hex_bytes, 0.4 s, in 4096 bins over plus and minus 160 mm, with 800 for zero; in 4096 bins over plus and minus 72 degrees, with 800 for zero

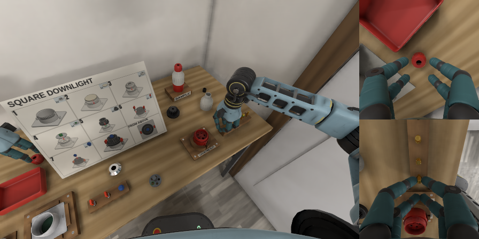R 177 498 346, 0 100 1, 51 1 -86, 6, tips 19 -11 131, 19 11 132, -19 8 131, -19 -6 132. L -549 498 225, 0 100 0, -97 0 23, 35, tips 18 26 131, 19 -26 131, -19 -26 131, -19 26 131. Base. Head -6 53. Camera 1323, 0 80 60, 100 0 0

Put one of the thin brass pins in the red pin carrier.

7F87FD7EC800800800FFF8008A77C38007307988007787A38008A3795800800800800800800AF3800800800800800800800800800800800800800800800800800
